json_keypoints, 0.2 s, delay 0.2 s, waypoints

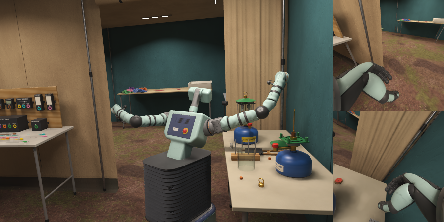R 569 -477 321, -4 23 -97, 97 24 2, 28, tips 12 19 105, 17 59 105, 3 59 105. L -3 621 143, 65 -19 -74, -8 -98 19, 30, tips 13 -18 104, 18 -61 105, 3 -60 105. Base. Camera -1318 -1248 638, 69 70 -18, 70 -71 -7
{"right": {"points": [573.7, -504.3, 437.8, 545.8, -482.8, 320.6, 592.1, -471.1, 321.4], "thumb": [12.5, 18.8, 104.8], "index": [17.2, 59.0, 105.1], "middle": [3.2, 59.3, 105.2]}, "left": {"points": [-80.5, 644.1, 231.7, -4.9, 596.2, 147.9, -1.1, 645.2, 138.3], "thumb": [12.8, -17.9, 104.3], "index": [17.8, -60.7, 105.2], "middle": [3.4, -60.5, 105.4]}, "base": [0.0, 0.0, 0.000]}

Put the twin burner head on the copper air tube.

{"right": {"points": [602.2, -524.3, 407.7, 574.5, -501.7, 290.6, 621.2, -491.0, 291.5], "thumb": [12.5, 18.2, 104.8], "index": [17.2, 59.1, 105.1], "middle": [3.3, 59.0, 105.3]}, "left": {"points": [-80.1, 644.1, 231.5, -4.5, 596.0, 147.8, -0.7, 645.1, 138.0], "thumb": [12.9, -17.7, 104.3], "index": [17.7, -60.2, 105.2], "middle": [3.5, -61.0, 105.4]}, "base": [0.1, 0.1, 0.001]}
